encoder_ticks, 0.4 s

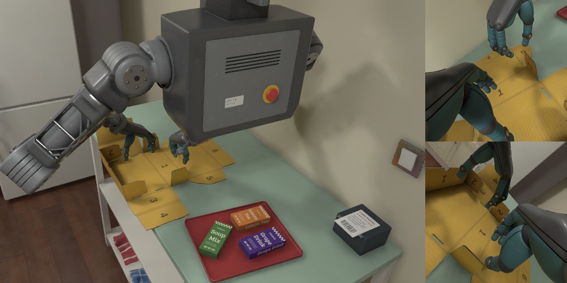R joints 32 18 -103 123 -18 -107 81, 240 28 117, 17 -15 -97, 97 22 13, 32, tips 15 23 124, 21 70 126, 4 71 125, -12 71 121. L joints 1 51 -33 123 68 -61 -46, 329 147 113, 0 -1 -100, -10 99 -1, 85, tips 15 4 125, 21 -96 125, 3 -97 125, -13 -97 122. Torso joints 615. Base. Camera -738 481 865, 73 -43 -53, -48 -87 5
2411,2252,880,3452,1839,827,2974,32,15,23,124,21,70,126,4,71,125,-12,71,121,2063,2630,1669,3443,2817,1352,1525,85,15,4,125,21,-96,125,3,-97,125,-13,-97,122,615,0,0,2048

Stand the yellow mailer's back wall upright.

2385,2252,856,3423,1806,837,3002,32,15,24,125,21,70,126,4,71,125,-12,71,121,2030,2606,1636,3394,2782,1405,1485,85,15,3,125,21,-96,125,4,-97,125,-13,-97,122,615,0,0,2048
